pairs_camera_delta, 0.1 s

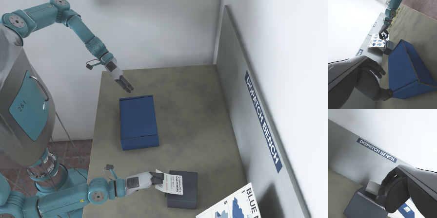R -10 258 1001, 70 21 68, 69 -41 -59, 0, tips 18 39 105, 20 51 106, 7 45 63. L -166 -101 1262, 50 58 64, -43 -47 77, 44, tips 15 -17 124, 21 -76 126, 4 -76 125. Base. Camera 1046, -3 -65 -76

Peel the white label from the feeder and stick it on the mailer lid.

R: position x=-12 y=-22 z=-33 rotation rx=+0.0 ry=+0.0 rz=-0.1 grip=+1 thumb thumb_x=-1 thumb_y=+0 thumb_z=+0 index index_x=-1 index_y=+0 index_z=+1 middle middle_x=+0 middle_y=+0 middle_z=+0 | L: position x=+0 y=+0 z=+0 grip=-1 thumb thumb_x=+0 thumb_y=+0 thumb_z=+0 index index_x=+0 index_y=+0 index_z=-1 middle middle_x=+0 middle_y=+0 middle_z=+0 | base forward=+0 left=+0 turn_left=+0.0
